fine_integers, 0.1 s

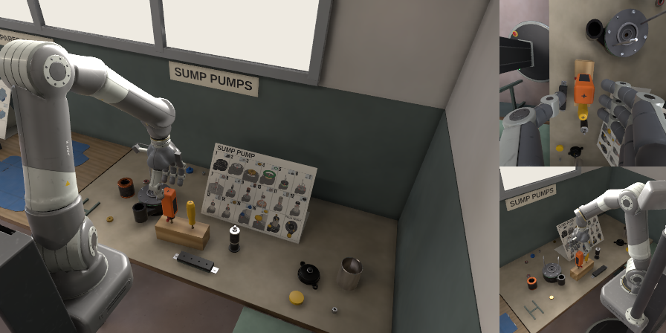R 474 11 251, 0 0 -100, 100 9 0, 60, tips 0 -43 176, 30 40 178, 0 40 178, -30 40 178. Base. Camera -296 -571 1029, 76 28 -59, 37 -93 4
47401,1063,25103,-21170,-23211,-31,6005,0,-4320,17593,3034,4045,17816,0,4015,17813,-3034,4045,17794,0,0,0

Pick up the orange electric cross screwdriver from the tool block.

47247,962,22394,-21323,-23100,-205,5953,0,-4275,17587,3034,4075,17817,0,4026,17820,-3034,4082,17799,0,1,0
